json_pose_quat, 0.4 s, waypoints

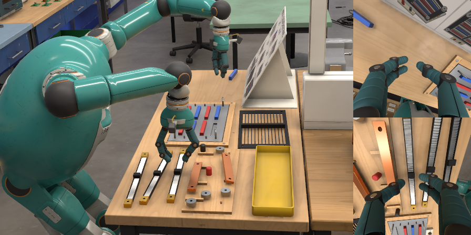R 417 -394 61, -7 1 -100, -100 6 7, 28, tips 0 -24 145, 12 22 147, -12 22 147. L 532 262 79, -2 1 -100, 33 -94 -2, 17, tips 0 18 145, 12 -16 146, -12 -17 146. Base. Camera 575 -1830 779, -10 92 -39, 100 8 -6
{"right": {"position": [0.417, -0.394, 0.061], "rotation": [0.021, 0.686, -0.727, -0.029], "gripper": 0.028, "thumb": [0.000, -0.024, 0.145], "index": [0.012, 0.022, 0.147], "middle": [-0.012, 0.022, 0.147]}, "left": {"position": [0.532, 0.262, 0.079], "rotation": [0.008, -0.985, -0.169, 0.010], "gripper": 0.017, "thumb": [0.000, 0.018, 0.145], "index": [0.012, -0.016, 0.146], "middle": [-0.012, -0.017, 0.146]}, "base": [0.000, 0.000, 0.000]}

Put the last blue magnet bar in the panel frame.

{"right": {"gripper": 0.029}, "left": {"position": [0.555, 0.353, 0.080], "rotation": [0.016, -0.913, -0.408, 0.013], "thumb": [0.000, 0.017, 0.145], "index": [0.012, -0.017, 0.146]}}
